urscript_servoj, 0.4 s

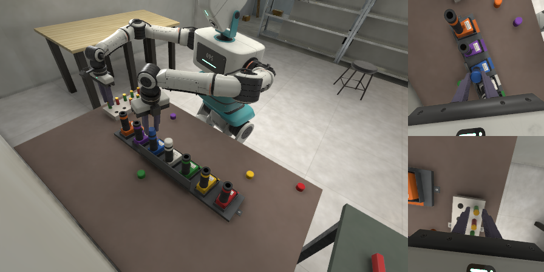R joints 97 42 -104 71 -82 83 14, 564 -308 74, 0 0 -100, 24 -97 0, 36. L joints 111 26 -107 80 -66 80 -41, 525 105 170, 1 -14 -99, -100 2 -1, 32. Torso joints 299. Base. Camera 779 674 747, -50 -51 -70, -77 63 9
servoj([1.6872, 0.7290, -1.8130, 1.2427, -1.4315, 1.4411, 0.2521]) # right
rq_move(182) # right
servoj([1.9304, 0.4573, -1.8622, 1.4024, -1.1493, 1.3968, -0.7166]) # left
rq_move(191) # left
set_torso([0.299])
set_base([0.000, 0.000, 0.0000])

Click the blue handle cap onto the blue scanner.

servoj([1.6890, 0.7296, -1.8126, 1.2431, -1.4309, 1.4429, 0.2522]) # right
servoj([1.9570, 0.4461, -1.8644, 1.3821, -1.1222, 1.4237, -0.7277]) # left
rq_move(254) # left
set_base([0.000, 0.000, 0.0001])
